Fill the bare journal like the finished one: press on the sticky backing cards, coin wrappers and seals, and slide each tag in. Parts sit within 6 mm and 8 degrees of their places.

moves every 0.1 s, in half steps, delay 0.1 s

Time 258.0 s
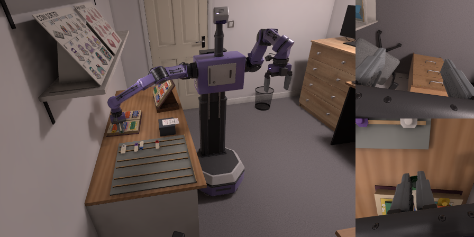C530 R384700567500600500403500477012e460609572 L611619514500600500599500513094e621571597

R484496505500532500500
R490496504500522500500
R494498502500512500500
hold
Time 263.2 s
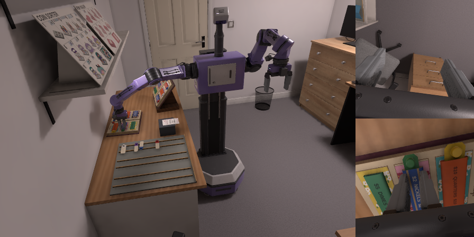C530 R380710595500600500400500495020e450612579 L612619514500600500599500513094e621572597

hold
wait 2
R500490498500498500518
R502476496500492500500
R507466488500476500500e517484487
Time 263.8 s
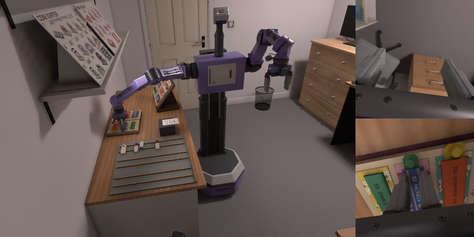C530 R380709595500600500400500494037e451610579 L611619514500600500599500513094e621572597

R515468479500458500500
R523474471500440500500
R526482465500428500500
R526486461500420500500e529484483
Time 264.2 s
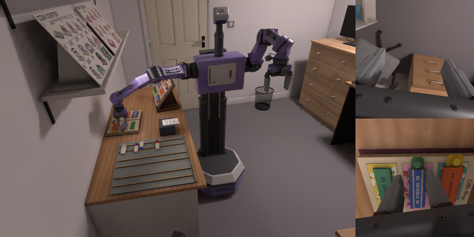C530 R383704591500600500406500466038e455607576 L612619514500600500599500513094e621571597

R528490459500418500500e529486483
R528492461500418498500e527492483
R528496461500418498500
R526498461500418500500
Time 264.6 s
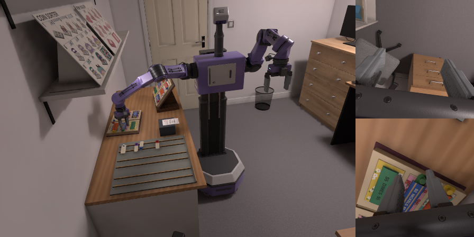C530 R388702584500600500435500424038e461605573 L611619514500600500599500513094e621571597

R528500459500420500500
R528500459500420500500e525492487
R528498461500418500500e525494487
R526498461500418500500e524494489
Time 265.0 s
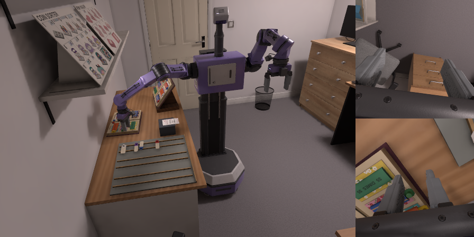C530 R393702576500600500481500402038e465603571 L611619514500600500599500513094e621571597

R528500461500418500500e524492491
R528500461500420500500e522492491
R528500461500420500500e522494491
R528500461500418500500e520492493
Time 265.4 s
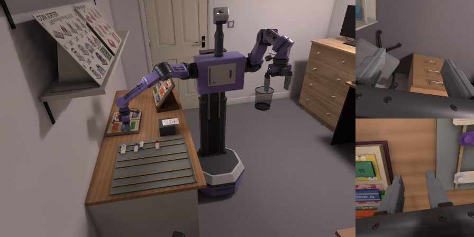C530 R398702569500600500532500405038e470601569 L611619514500600500599500513094e621571597

R526500461500418500500e520494493
R526500461500418500500e520494493
R526500459500418500500e520494493
R528500461500418500500e518494495
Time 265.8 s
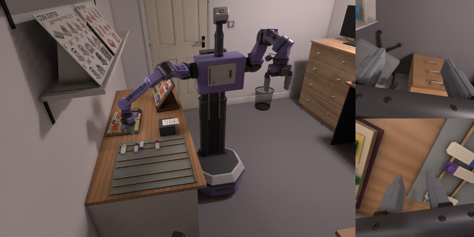C530 R403702562500600500575500434038e473600568 L611619514500600500599500513094e621571597

R528500459500420500500e518494495
R526500463500424500500e516496495
R524502465500430500500
R521502473500442500500
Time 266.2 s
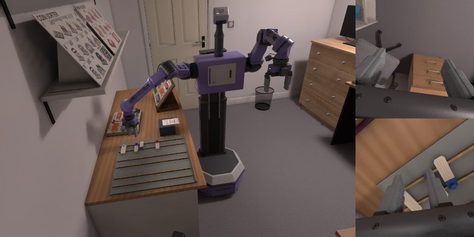C530 R408702554500600500598500479038e476599567 L611619514500600500599500513094e621571597

R515502477500452500500
R511502483500466500500
R507502488500476500500
R504502494500488500500
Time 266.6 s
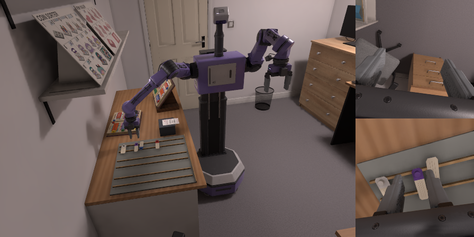C530 R411703551500600500600500508038e477599567 L611619514500600500599500513094e621571597

R502500498500494500500
hold
hold
hold
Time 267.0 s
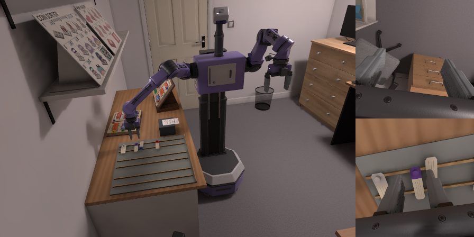C530 R411703550500600500599500512038e477599567 L611619514500600500599500513094e621571597

R500518498500502500487
R502538496e494528492
R502548498e490534490
R500544500e490530492
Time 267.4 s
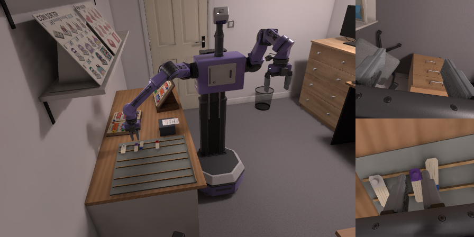C530 R412708550500600500599500511025e476602566 L611619514500600500599500513094e621571597

R500532500e490520496
R500522500e494514498
R500512500e498510498
hold
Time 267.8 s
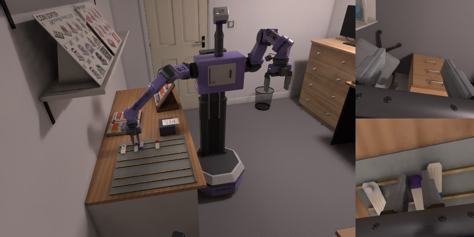C530 R411713550500600500599500511025e475606565 L611619514500600500599500513094e621571597

hold
R500500500
R500500500500500500485
hold
hold
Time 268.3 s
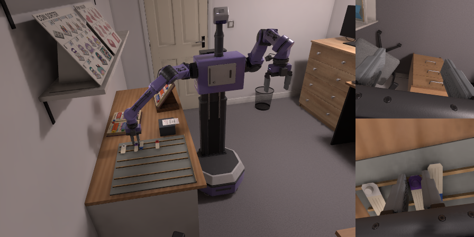C530 R411714549500600500599500511013e475606565 L611619514500600500599500513094e621571597

hold
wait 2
R500484500
R500470502500504500500
R498460504500520500500
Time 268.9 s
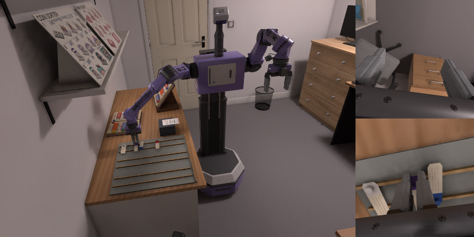C530 R411711549500600500599500511012e476604565 L611619514500600500599500513094e621571597

R496462510500540500500
R493468512500560500500
R491476516500572500500e502492502
R489482517500580500500e502498500
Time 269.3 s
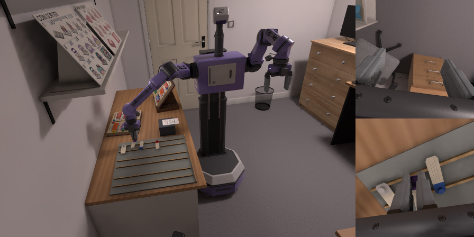C530 R410705552500600500598500478012e477601566 L611619514500600500599500513094e621571597

R489486517500582500500e502502498
R489488517500582500500e500504498
R489492517500580500500e498502500
R489494519500580500500e496504500
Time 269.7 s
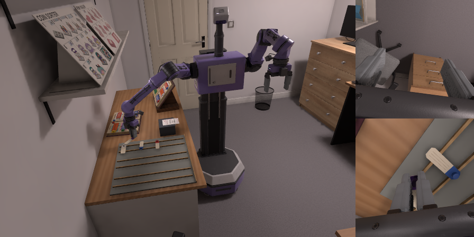C530 R408703555500600500574500432012e477601566 L611619514500600500599500513094e621571597

R489494519500582500500e494504500
R489496519500582500500e494504500
R489496517500582500500e494504500
R489498517500582500500e494506500
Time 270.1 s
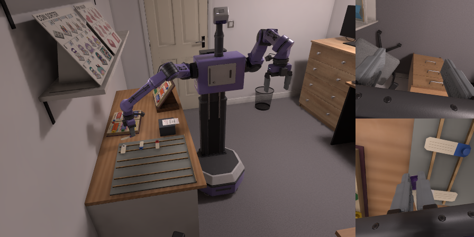C530 R406702558500600500530500405012e476602566 L611619514500600500599500513094e621571597

R489500517500582500500e492506500
R489500519500582500500e492506500
R489500519500582500500e494506500
R489500517500582500500
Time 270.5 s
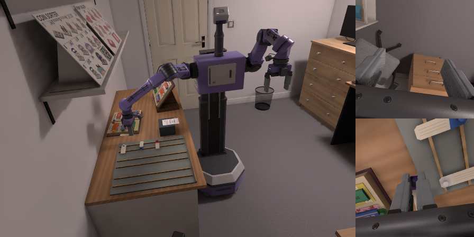C530 R404702561500600500478500402012e475603566 L611619514500600500599500513094e621571597

R489500517500582500500
R489498517500582500500
R489496519500582500500e494506500
R489494519500582500500
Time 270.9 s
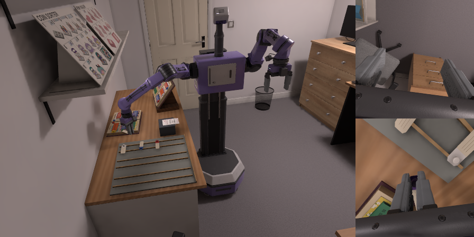C530 R402702564500600500432500426012e473603567 L611619514500600500599500513094e621571597

R491492516500580500500
R491492514500576500500
R491492514500570500500
R491492512500560500500e498502500
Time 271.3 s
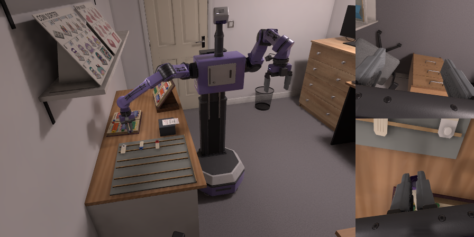C530 R400701567500600500406500467012e472603567 L611619514500600500599500513094e621571597

R492494510500548500500
R496496508500534500500
R498498504500524500500
R498498502500514502500
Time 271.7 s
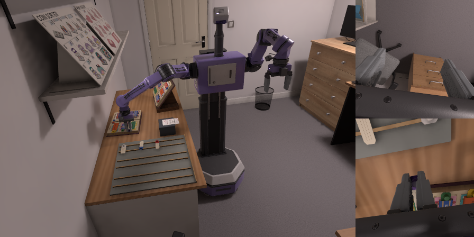C530 R399700568501600500400501491012e471603567 L611619514500600500599500513094e621571597

hold
hold
hold
R502512498
R502524498
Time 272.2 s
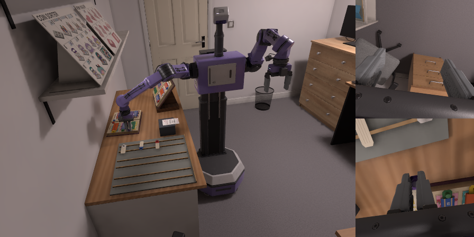C530 R399700569500600500400500494012e472603567 L611619514500600500599500513094e621571597

R500538498
R498540498
R500538498
R500528498
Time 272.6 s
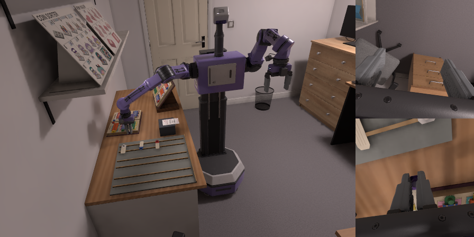C530 R399706568500600500400500494012e470607567 L611619514500600500599500513094e621571597

R502522500
R502516500e500516496
R500512500
R500508500
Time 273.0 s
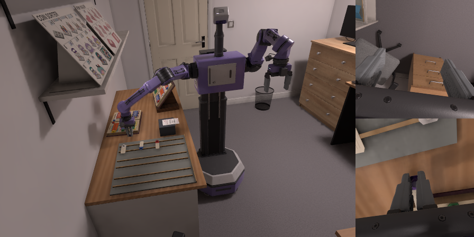C530 R399710568500600500400500494012e469610567 L611619514500600500599500513094e621571597

R500500500
R500494502
R500492508
R501496514
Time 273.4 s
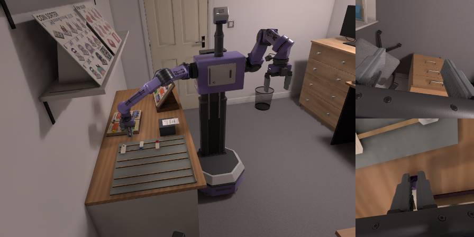C530 R399711568500600500400500494012e469609567 L611619514500600500599500513094e621571597

R499498522
R497500526
R497500530
R498500534
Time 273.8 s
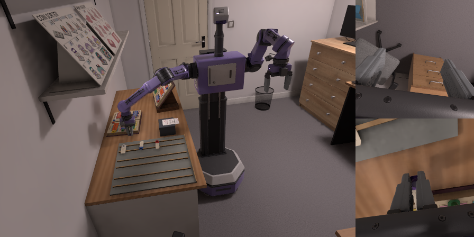C530 R398710572500600500400500494012e468608567 L611619514500600500599500513094e621571597

R498500538
R498500542
R498500544e488500507
R498500544e488500507
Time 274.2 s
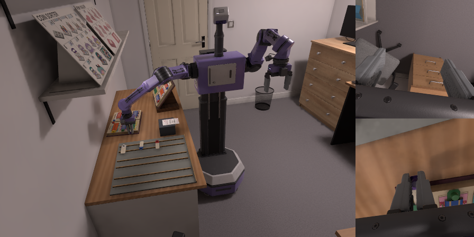C530 R398710579500600500400500494012e466607569 L611619514500600500599500513094e621571597

R498500540e488500507
R499498532e488498507
R501500522e494502502
R501500514
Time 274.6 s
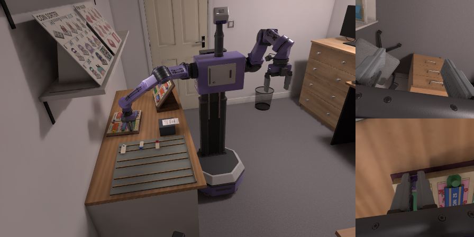C530 R398710586500600500400500494012e464607570 L611619514500600500599500513094e621571597

R500500508
hold
hold
hold
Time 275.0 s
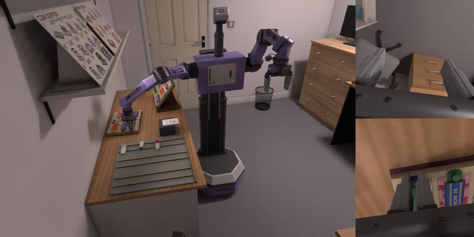C530 R398710587500600500400500494012e464607570 L611619514500600500599500513094e621571597

R500500500500500498508
hold
hold
hold
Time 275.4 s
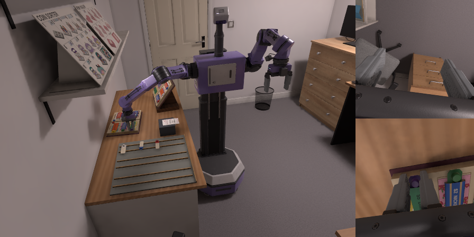C530 R398710587501600500400501494020e464607570 L611619514500600500599500513094e621571597

R500496500
R500492500
R499492514
R498494540
R496498554
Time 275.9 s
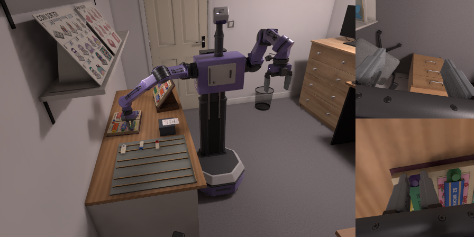C530 R397709588501600500400501494020e463606571 L611619514500600500599500513094e621571597

R498502548
R499504526
R500508510
R500510502
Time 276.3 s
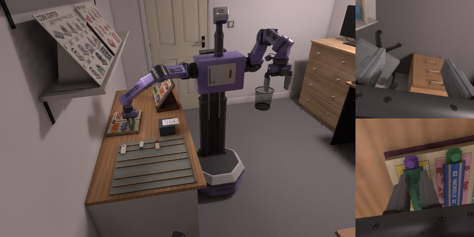C530 R397710596501600500400501494020e461606572 L611619514500600500599500513094e621571597

hold
R500504500
hold
hold
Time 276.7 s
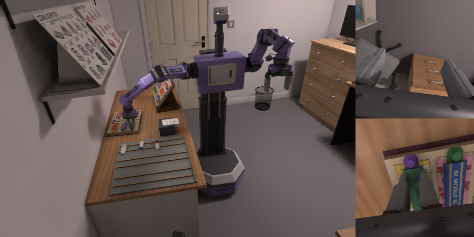C530 R397710596500600500400500494020e461606572 L612619514500600500599500513094e621571597

hold
R500490500
R502478496500500500519
R509464478e528482489
R518460455e541480482
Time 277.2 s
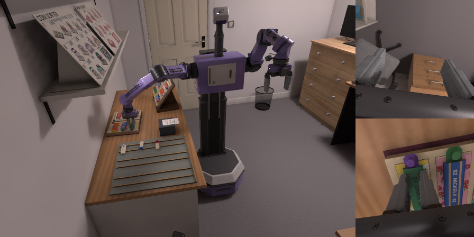C530 R397708596500600500400500494039e462604572 L611619514500600500599500513094e621571597

R529466427e553484476
R536476406e559486475
R541488394e561492475
R541496390e557498477
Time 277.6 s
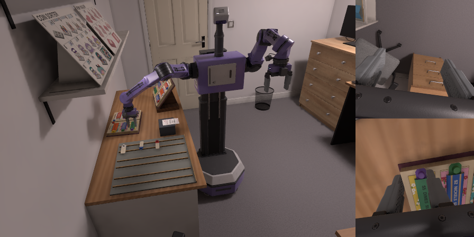C530 R402702582500600500400500494039e473602567 L612619514500600500599500513094e621572597

R543498392e553502480
R543500392e549506482
R543500392e545508484
R541500392e539510486
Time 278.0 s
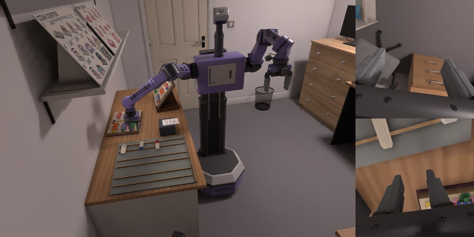C530 R410702562500600500400500494039e482603564 L611619514500600500599500513094e621572597

R539500398e534510488
R536502406e528516489
R530502421
R525502435
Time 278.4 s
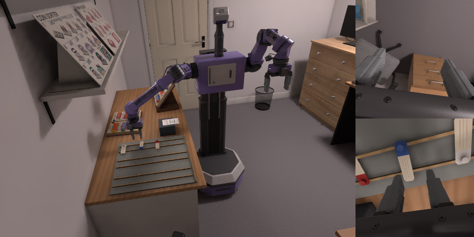C530 R417702544500600500400500494039e488605562 L611619514500600500599500513094e621571597

R518504455
R513504469
R505502484
hold
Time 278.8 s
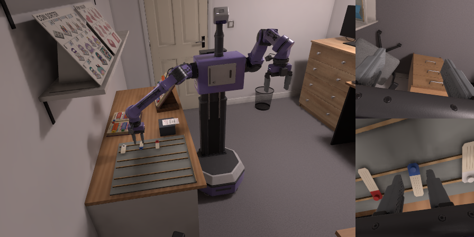C530 R421703535500600500400500494039e489607561 L611619514500600500599500513094e621571597

hold
hold
R502518500500500500486
R504538500500498500500
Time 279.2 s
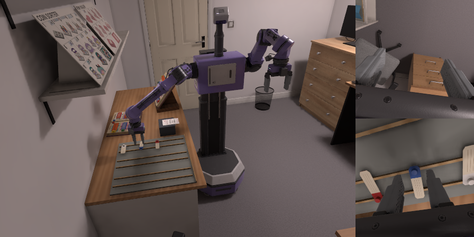C530 R421703535500600500400500494038e488607561 L611619514500600500599500513094e621571597

R504548500
R500544500
R500532500e498524496
R500522500
